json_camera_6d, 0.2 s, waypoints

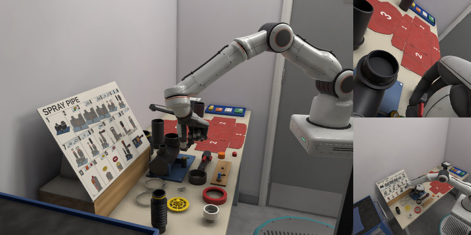R 49 134 1160, 1 95 32, 48 -29 83, 0, tips 24 54 155, 26 80 157, 9 63 94, -14 59 84, -31 58 76. Base. Camera 586, 1 -95 -32
{"arm": {"position": [0.049, 0.134, 1.160], "rotation": [-0.879, -0.147, 0.454, 0.477, -0.289, 0.830], "gripper": 0.000, "thumb": [0.024, 0.054, 0.155], "index": [0.026, 0.080, 0.157], "middle": [0.009, 0.063, 0.094], "ring": [-0.014, 0.059, 0.084], "little": [-0.031, 0.058, 0.076]}, "base": [0.000, 0.000, 0.000]}

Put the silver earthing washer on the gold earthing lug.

{"arm": {"position": [0.035, 0.152, 1.163], "rotation": [-0.887, -0.156, 0.435, 0.462, -0.282, 0.841], "gripper": 0.000, "thumb": [0.024, 0.058, 0.153], "index": [0.026, 0.076, 0.155], "middle": [0.009, 0.063, 0.093], "ring": [-0.014, 0.060, 0.082], "little": [-0.030, 0.059, 0.075]}, "base": [0.000, 0.000, 0.000]}
